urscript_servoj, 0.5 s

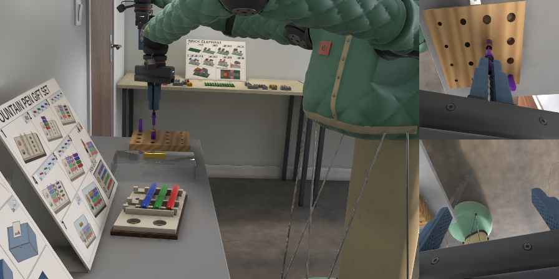R joints 127 93 -113 116 -86 103 -137, 551 -633 305, 0 0 -100, -34 -94 0, 110. L joints 99 6 -104 100 97 -75 144, 637 -223 154, 0 0 -100, 79 -62 0, 5. Torso joints 643. Camera 1089 1123 422, -42 -87 -25, -91 42 5
servoj([2.2248, 1.6296, -1.9809, 2.0210, -1.5042, 1.7982, -2.3873]) # right
rq_move(0) # right
servoj([1.7322, 0.1131, -1.8234, 1.7504, 1.6845, -1.3090, 2.5065]) # left
rq_move(243) # left
set_torso([0.643])

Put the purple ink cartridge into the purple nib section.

servoj([1.6958, 0.1029, -1.8595, 1.7400, 1.6426, -1.2749, 2.5133]) # left
rq_move(255) # left
